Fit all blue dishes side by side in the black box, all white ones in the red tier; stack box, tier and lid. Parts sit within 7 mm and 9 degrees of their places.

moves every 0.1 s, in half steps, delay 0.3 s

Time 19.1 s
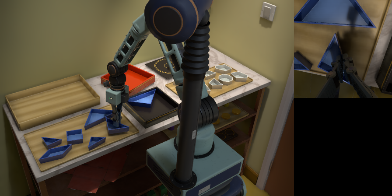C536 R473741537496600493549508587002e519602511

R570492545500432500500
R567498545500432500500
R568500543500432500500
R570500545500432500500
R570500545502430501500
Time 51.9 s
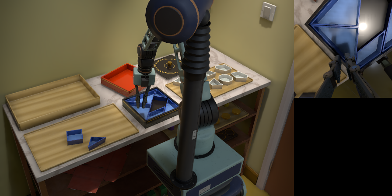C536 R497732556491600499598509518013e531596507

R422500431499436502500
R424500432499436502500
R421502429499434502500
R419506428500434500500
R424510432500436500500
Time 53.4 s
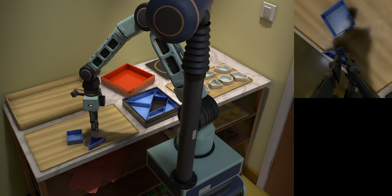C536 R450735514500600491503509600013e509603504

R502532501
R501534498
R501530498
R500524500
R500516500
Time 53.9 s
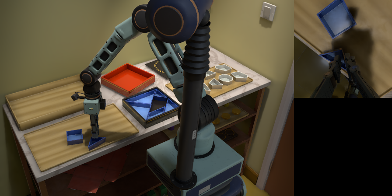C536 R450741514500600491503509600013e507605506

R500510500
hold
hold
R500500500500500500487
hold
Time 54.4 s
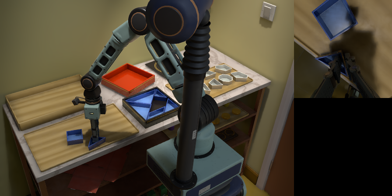C536 R450746514500600491503509600013e504608507

hold
hold
hold
hold
hold
hold
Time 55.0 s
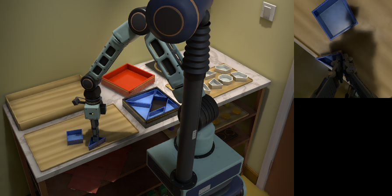C536 R450746514500600491503509600002e504609507

R506484505
R513466513
R528444526500502500500
R543434538500504500500
R559444554500504500500
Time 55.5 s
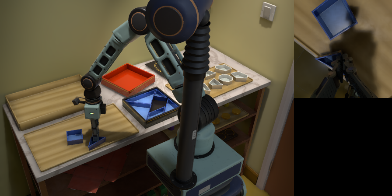C536 R451745515500600491503509600002e505608507

R570464563498504499500
R573484566498506499500
R576496568
R579500571501504498500
R576500568501506498500
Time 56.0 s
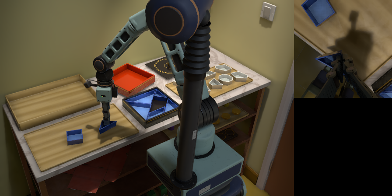C536 R464730527499600491506509599002e520599506

R576500568501506498500
R578500569501506498500e542504524
R578502569500506500500e541506526
R578502569500504500500e535508524
R578504569501504498500
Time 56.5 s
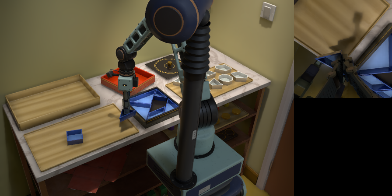C536 R486730546499600491511509599002e531598510

R576506568501506498500
R573512566
R568514559500504500500
R548510542
R526504524501502498500
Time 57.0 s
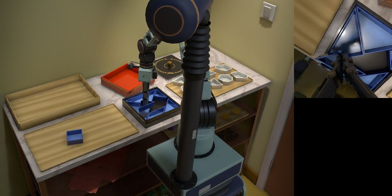C536 R507731564499600491516509598002e541601518

R512502510
hold
R500500500
hold
hold
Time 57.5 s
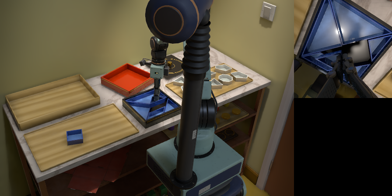C536 R518733574499600491518509598002e546604523

R500506500
R498512499502500501500
R498516499
R500518500
R500522500
R500524500
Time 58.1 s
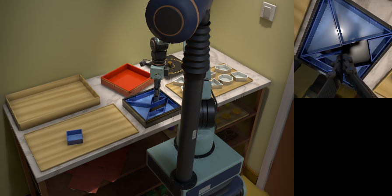C536 R518734575499600491518509598002e546604523

R497524497
R497526495
R497522495
R498516496
R500512497
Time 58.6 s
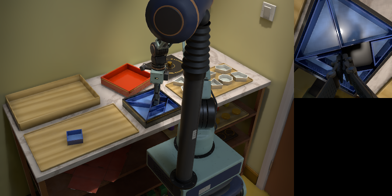C536 R518741574498600491518509598002e545607526

R500510500499500502510
R502504501499500502507
hold
R500500500
hold
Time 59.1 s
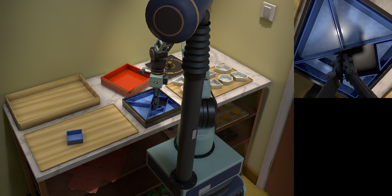C536 R518745573498600491518509598005e545609528

hold
hold
R500482500
R500462500
R497444497
R489438494500502500513
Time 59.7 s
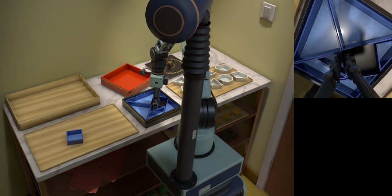C536 R518745573498600491518509598013e545610529

R470454483501504498500
R449480468501506498500
R426496454501508498500
R411498447501510498500
R408500442501510498500
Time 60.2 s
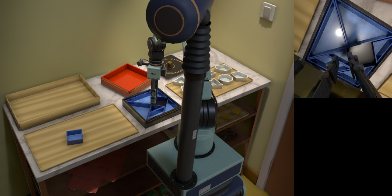C536 R513732571498600492520508598026e545602521

R408500442502510501500
R406500441502510501500
R405500442503510500500
R407500444503510500500
R409500443502508501500
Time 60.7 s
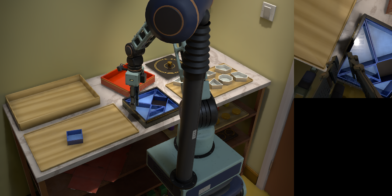C536 R489731556498600494530506595026e533600514

R407500444500510500500
R408500445501510498500
R407500444503510500500
R408500442502510501500
R409502443502510501500
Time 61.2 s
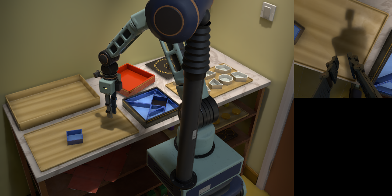C536 R463731540499600496539503592026e518601508

R409508443501508498500
R412514446501508498500
R419516451502508501500
R441512464502506501500
R464508478502504501500
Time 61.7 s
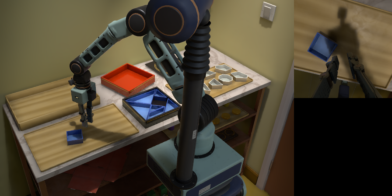C536 R438732524501600499547501588026e502606502

R484504492
hold
hold
R501500498
R500502500
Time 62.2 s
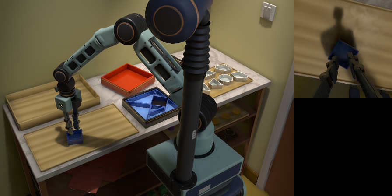C536 R426735517501600500550500586026e492612498

R500512500
R502524501
R502532501
R499534502500502500500
R500530500
